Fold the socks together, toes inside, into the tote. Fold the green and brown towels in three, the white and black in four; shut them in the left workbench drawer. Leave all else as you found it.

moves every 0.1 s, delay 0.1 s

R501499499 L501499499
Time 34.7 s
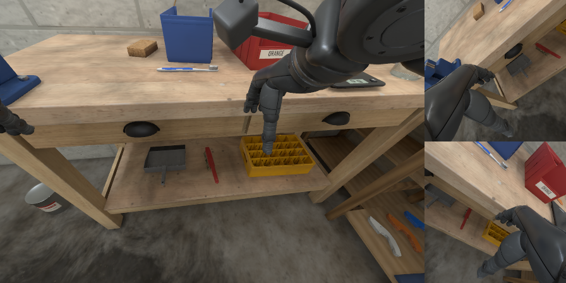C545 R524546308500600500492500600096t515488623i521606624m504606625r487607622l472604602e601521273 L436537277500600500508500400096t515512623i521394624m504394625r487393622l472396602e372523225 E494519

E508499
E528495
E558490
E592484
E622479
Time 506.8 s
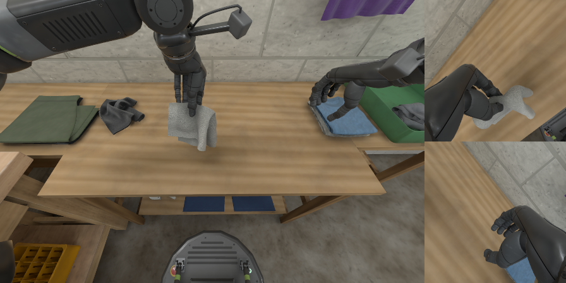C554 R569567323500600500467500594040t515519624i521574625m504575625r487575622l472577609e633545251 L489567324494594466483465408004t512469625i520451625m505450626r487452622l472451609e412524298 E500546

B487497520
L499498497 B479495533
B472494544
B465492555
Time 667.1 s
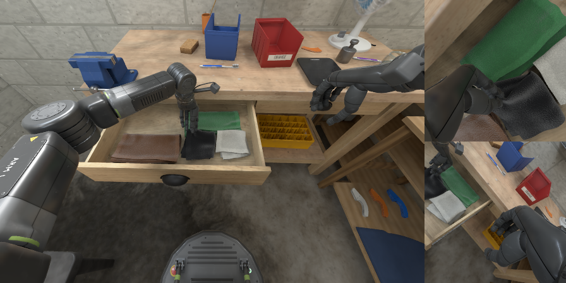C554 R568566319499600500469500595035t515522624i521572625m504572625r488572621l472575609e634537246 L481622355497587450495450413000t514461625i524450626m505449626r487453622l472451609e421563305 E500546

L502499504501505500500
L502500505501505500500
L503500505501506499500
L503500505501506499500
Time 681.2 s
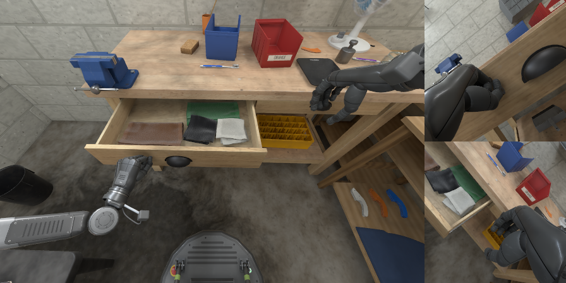C553 R568566320500600500469500595035t515522624i521572625m504572625r488572621l472575609e634537247 L440628323515563576488578438000t534434600i521458564m505460564r490462559l478463554e368572250 E500546

L499500532501497500500t498499504e507504517
L499501532501497500500
L499501532t498499504
L499501532501498500500
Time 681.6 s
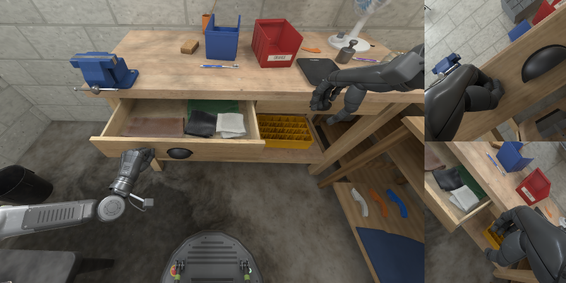C553 R568566320500600500469500595035t515522624i521572625m504572625r488572621l472575609e634537247 L440628331514560578489580440000t534433600i521458564m505460564r490462559l478463554e370574255 E500546

L499501532t498500505
L499501532501498500500t498501505
L499501532500497500500
L498502532500497500500
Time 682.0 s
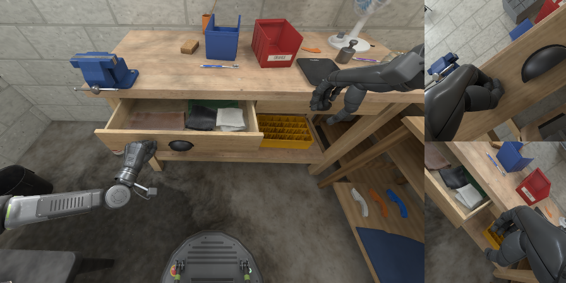C553 R568566320500600500469500595035t515522624i521572625m504572625r488572621l472575609e634537247 L441628340514558580490581443000t534433601i521458564m505460564r490462559l478463554e372576259 E500546

L498502531500497500500t498502506
L498502532501498500500
L498502532t498503506e510503517
L498502532500497500500e510502517
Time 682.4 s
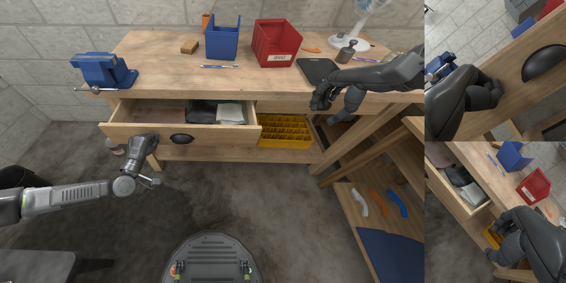C553 R568566320500600500469500595035t515522624i521572625m504572625r488572621l472575609e634537247 L441628349514556582491583445000t535432600i521458564m505460564r490462559l478463554e375578263 E500546

L498502532500497500500t498504506
L498502532500497500500
L498502532500498500500t498505507
L497502532500497500500
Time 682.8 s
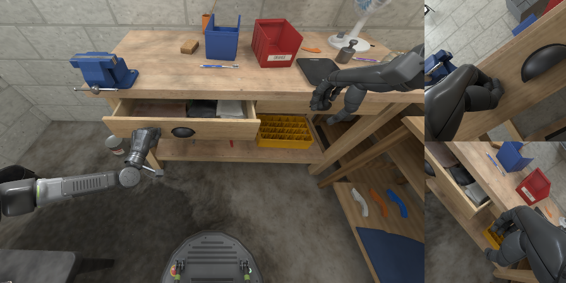C553 R568566320500600500469500595035t515522624i521572625m504572625r488572621l472575609e634537247 L441628358513554583492584447000t534432599i521458564m505460564r490462559l478463554e378580268 E500546

L497503532500497500500t497506508
L497503532500497500500t497506509
L497503532500498500500
L497503532500498500500t497507510
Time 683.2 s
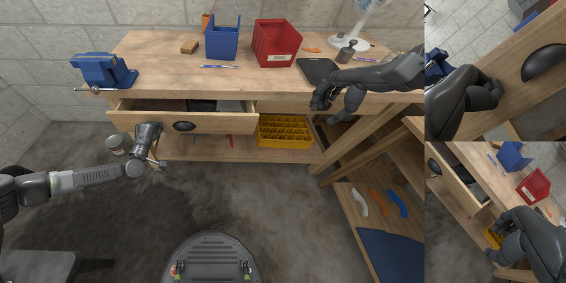C553 R568566320500600500469500595035t515522624i521572625m504572625r488572621l472575609e634537247 L441629366512551585492586449000t534433598i521458563m505460564r490462559l478463554e382582272 E500546

L496503532500497500500e514502516
L496503532500497500500t497508510e515502517
L496504531t497508511e515502516
L496503531500497500500t497508511e515503515
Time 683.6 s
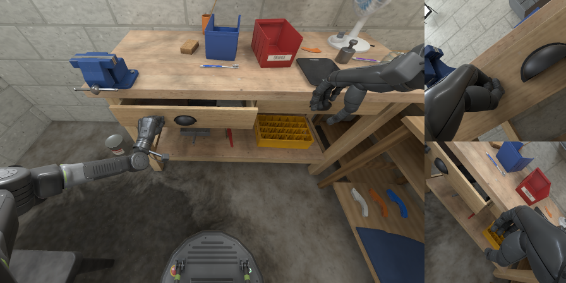C553 R568566320500600500469500595035t515522624i521572625m504572625r488572621l472575609e634537247 L442629375512549586493587452000t534433599i521458563m505460564r490462559l478463554e386583277 E500546

L496503530t497508511
L496502529500497500500
L496501528t497508510
L497501526t497508510
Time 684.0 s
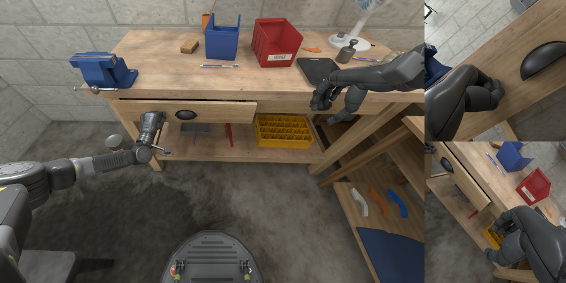C554 R568566320500600500469500595035t515522624i521572625m504572625r488572621l472575609e634537247 L442629383511547588493588453000t534434600i521458563m505460564r490462559l478463554e391584281 E500546

L497501524500498500500
L497501521
L497501518
L497500516t498506508
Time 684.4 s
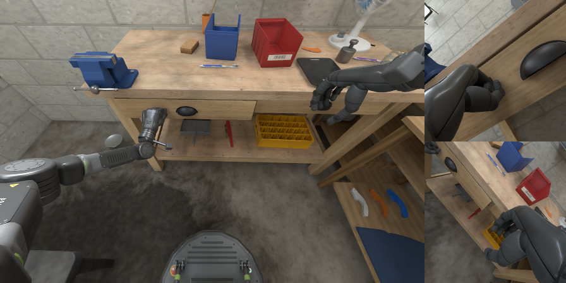C554 R568566320500600500469500595035t515522624i521572625m504572625r488572621l472575609e634537247 L442630388511546588494589455000t534436601i521458563m505460564r490462559l478463554e395586284 E500546

L497500513
Lt498505508
hold
hold
L496501509499498499500t499504507
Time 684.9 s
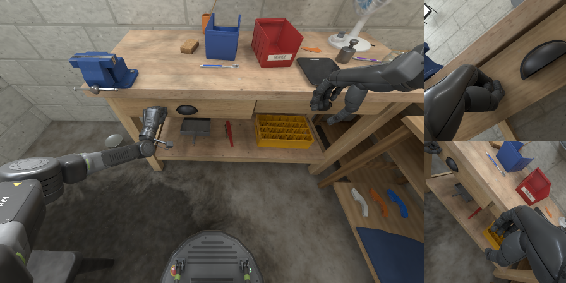C554 R568566320500600500469500595035t515522624i521572625m504572625r488572621l472575609e634537247 L442630390511546588494589455000t534436601i521458563m505460564r490462559l478463554e397586285 E500546

L496501510
L497501512500498500500t499504507
L497501512500498500500
L497502513
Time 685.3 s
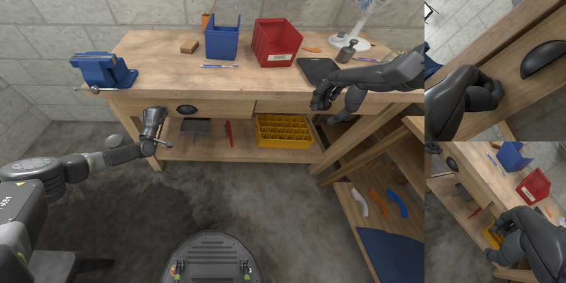C554 R568566320500600500469500595035t515522624i521572625m504572625r488572621l472575609e634537247 L442630391511544589494590456000t534435601i521458563m505460564r490462559l478463554e398587285 E500546

L497502512499498500500
L497502512500498500500t498504508
L497502512
L497502512
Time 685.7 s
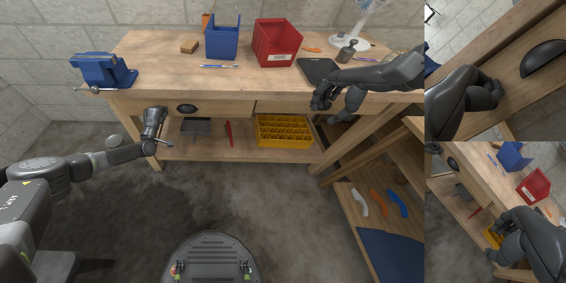C554 R568566320499600500469500595035t515522624i521572625m504572625r488572621l472575609e634537247 L442630392511543590495590458000t534434600i521458563m505460564r490462559l478463554e400588286 E500546

L497502512499498500500t498506508
L497502512
L497503512500498500500
L496503512t499507509
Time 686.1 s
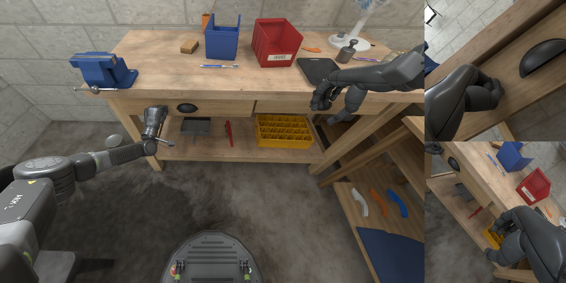C554 R568566320500600500469500595035t515522624i521572625m504572625r488572621l472575609e634537247 L442631394511541590495591459000t534433599i521458563m505460564r490462559l478463554e401589287 E500546

L496503512t499507510
L496503512499499499500
L497504512t498508511
L497504512499498500500
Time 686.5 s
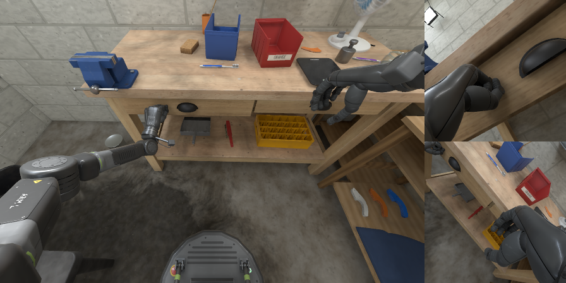C554 R568566320499600500469500595035t515522624i521572625m504572625r488572621l472575609e634537247 L442631395511539591495592461000t535433598i521458563m505460564r490462559l478463554e404589288 E500546

L496503512t498509512
L496503512t498510512
L496503512
L496503512t498511512
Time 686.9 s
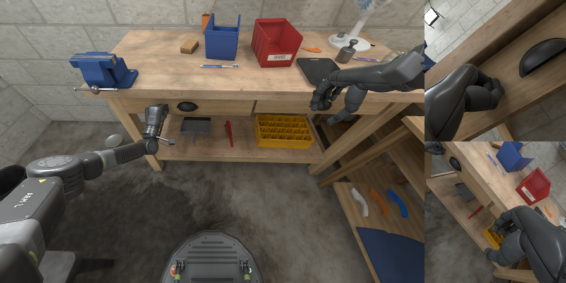C554 R568566320499600500469500595035t515522624i521572625m504572625r488572621l472575609e634537247 L442631397511538592495592462000t534432598i521458563m505460564r490462559l478463554e405590289 E500546

L496503512t498511513
L496503512
L496504512t497512513
L496504512
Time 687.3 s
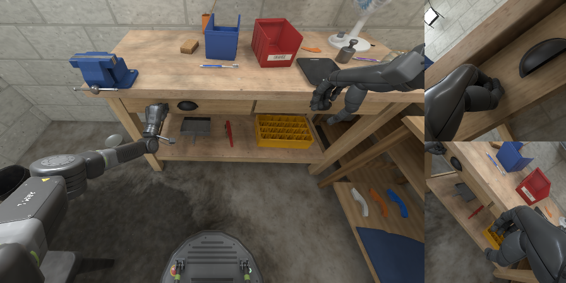C554 R568566320499600500469500595035t515522624i521572625m504572625r488572621l472575609e633537247 L442631398511538592495592462000t534433598i521458563m505460564r490462559l478463554e407590290 E500546

L496503512t497513514
L496503512
L496503512
L496503512
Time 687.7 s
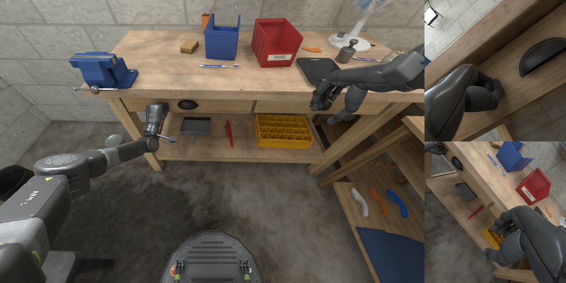C554 R568566320499600500469500595035t515522624i521572625m504572625r488572621l472575609e634537247 L442631400511539592495592462000t534434600i521458563m505460564r490462559l478463554e408591290 E500546

L497502512
L497501511
L497501511
L496501511
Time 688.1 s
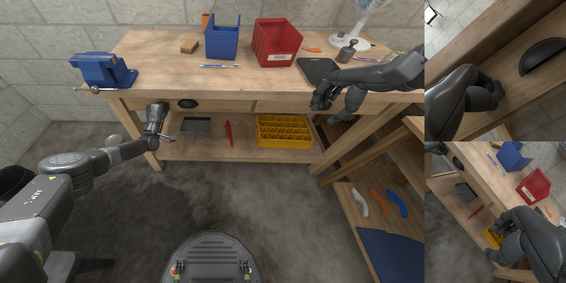C554 R568566320499600500469500595035t515522624i521572625m504572625r488572621l472575609e634537247 L442631401511539591495592461000t534436602i521458563m505460564r490462559l478463554e410591291 E500546

L496501512t498509510
L497501512
L497500513
L497500514t498508510
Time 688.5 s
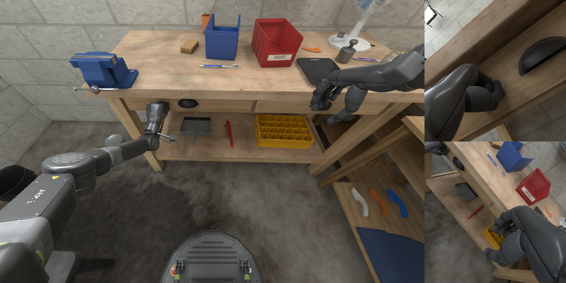C554 R568566320499600500469500595035t515522624i521572625m504572625r488572621l472575609e634537247 L442632402511539592495592462000t534436601i521458563m505460564r490462559l478463554e411591292 E500546

L499502502500500500500
L499501501
Lt499507510
Lt499506507
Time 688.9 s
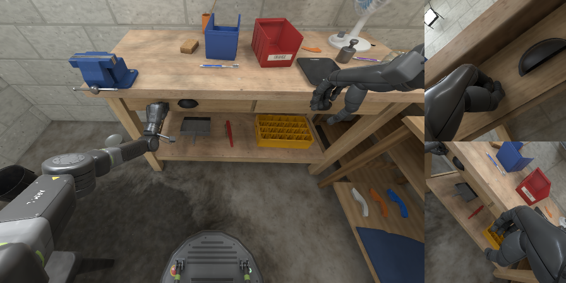C554 R568566320500600500469500595035t515522624i521572625m504572625r488572621l472575609e634537246 L442632401512537592494593463000t533436603i521458563m505460564r490462559l478463554e411592290 E500546

Lt500506507
hold
L499501503498499500500t500506506
L499501496497499500500t501505506
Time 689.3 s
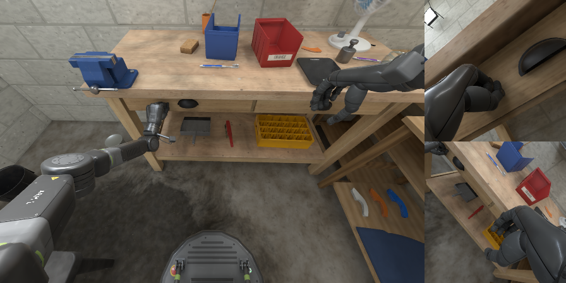C554 R568566320500600500469500595035t515522624i521572625m504572625r488572621l472575609e634537246 L442632401512537592495593463000t533436603i521458563m505460564r490462559l478463554e411591291 E500546

L499501487
L498500474496498501500
L497498463497498500500t500497496e465493480
L496496458496499500500t500495494
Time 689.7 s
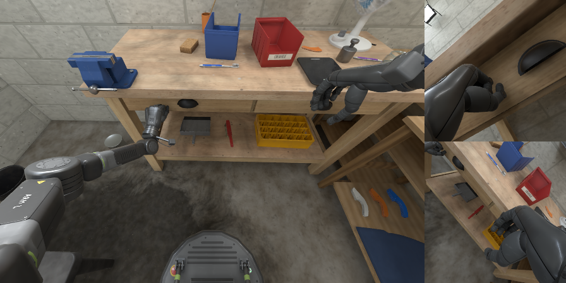C554 R568566319499600500469500595035t515522624i521572625m504572625r488572621l472575609e634537245 L441632394510541590495591459000t534441609i521458563m505460564r490462559l478463554e405591287 E500546

L496497457496499500500t500495494
L496497459496499500500
L497497460496500500500t500498498
L496494461495501500500e474487480
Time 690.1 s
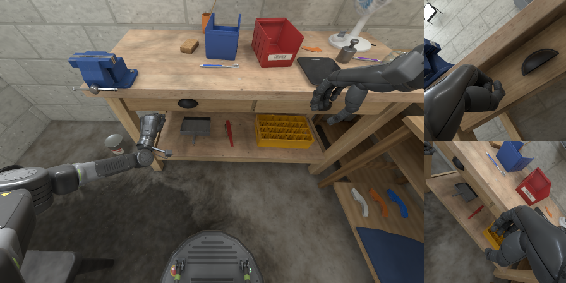C554 R568566319499600500469500595035t515522624i521572625m504572625r488572621l472575609e634537246 L440631379508546588496589454000t534436603i521458563m505460564r490462559l478463554e392588278 E500546

L495493460494502501500
L494491460494502501500
L494491461494501501500
L494489461494501501500
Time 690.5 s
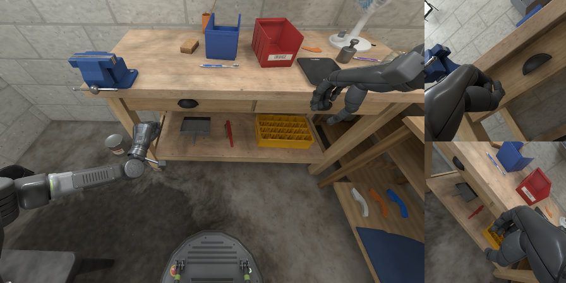C554 R568566319500600500469500595035t515522624i521572625m504572625r488572621l472575609e634537246 L438629363510553584494585448000t534436603i521458563m505460564r490462559l478463554e382583270 E500546

L494486461494501500500
L494485461494502500500
L493485462494502500500e481478475
L492484462494502501500e482476474
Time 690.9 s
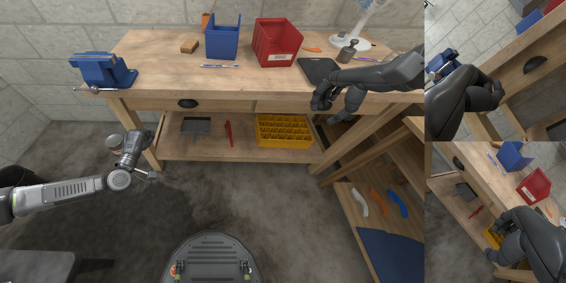C554 R568566319500600500469500595035t515522624i521572625m504572625r488572621l472575609e634537246 L436625348510559580492580441000t534436603i521458563m505460564r490462559l478463554e373576260 E500546

L492483464495501501500
L494485470495501501500
L496490478496501500500
L498494489
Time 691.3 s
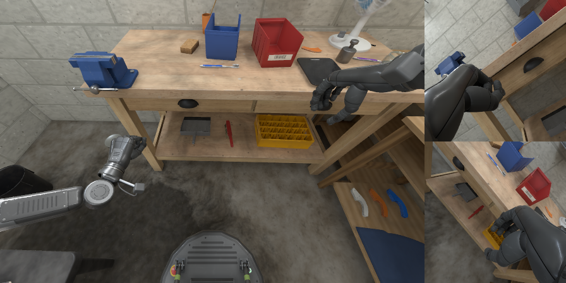C554 R568566320500600500469500595035t515522624i521572625m504572625r488572621l472575609e634537246 L433619336511565575491576436000t534436603i521458563m505460564r490462559l478463554e367568250 E500546

hold
hold
hold
Lt500500501i500502504m500500501
Lt499513511i499506524m500502511r500502504l500500501
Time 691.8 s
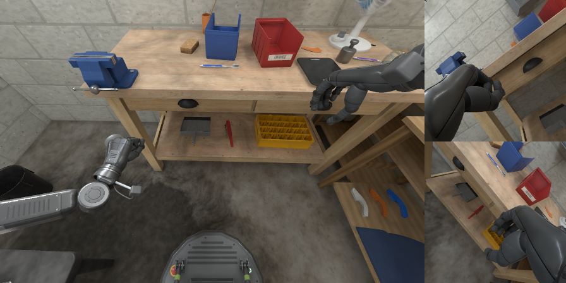C554 R568566319500600500469500595035t515522624i521572625m504572625r488572621l472575609e634537246 L433618334511566574491575435000t534436603i521458563m505460564r490462559l478463554e366566248 E500546

Lt494538522i500488552m499490541r499501529l502505512
Lt487561520i502450558m499459557r497474558l499494540
Lt487559510i503436540m498435548r497436557l495460553
Lt486543499i500446510m499443522r498435535l491431536
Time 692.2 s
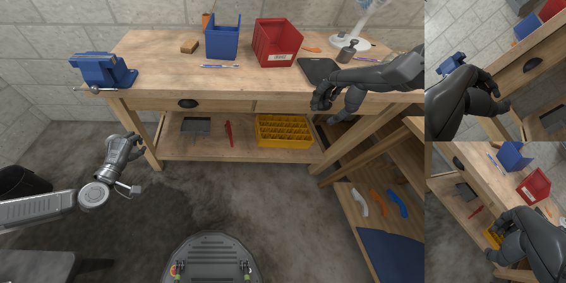C554 R568566319500600500469500595035t515522624i521572625m504572625r488572621l472575609e634537246 L433618334511566574491575435028t527480626i522434624m504441614r489456603l478466581e366566248 E500546

Lt491522496l495439509
Li499490497m500488499r500483498
Lr500491498l500489495
hold
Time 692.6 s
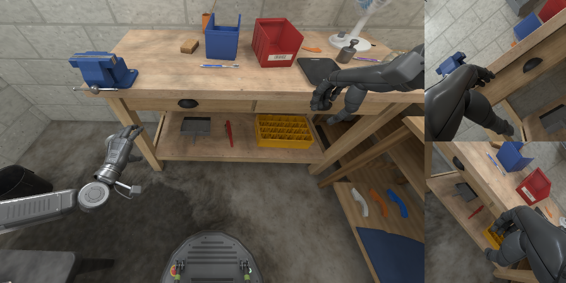C554 R568566319500600500469500595035t515522624i521572625m504572625r488572621l472575609e634537246 L433618334511566574491575435096t516512623i521395624m504395625r488398623l472399604e366566248 E500546

hold
Ll500499500
hold
hold
hold
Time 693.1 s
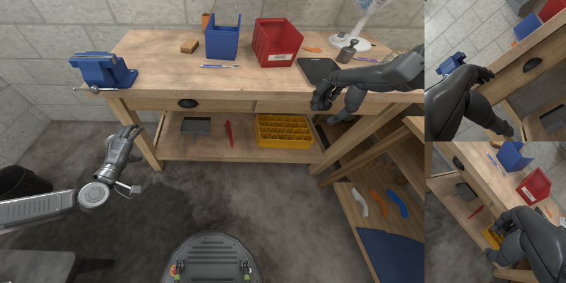C554 R568566319500600500469500595035t515522624i521572625m504572625r488572621l472575609e634537246 L433618334511566574491575435096t515512623i521394624m504394625r488394622l472395602e366566248 E500546

hold
hold
hold
hold
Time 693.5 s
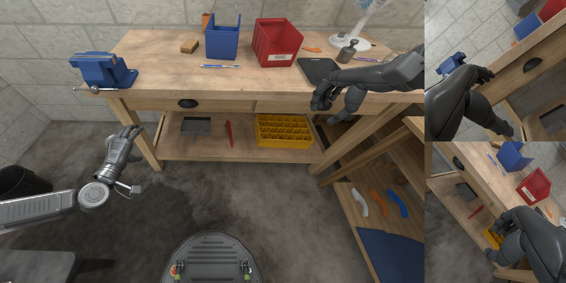C554 R568566319500600500469500595035t515522624i521572625m504572625r488572621l472575609e634537246 L433618334511566574491575435096t515512623i521394624m504394625r488394622l472396603e366566248 E500546

hold
hold
hold
hold
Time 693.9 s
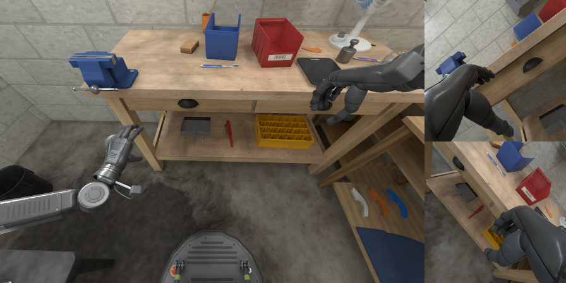C554 R568566319500600500469500595035t515522624i521572625m504572625r488572621l472575609e634537246 L433618334511566574491575435096t515512623i521394624m504394625r488394622l472396603e366566248 E500546

done
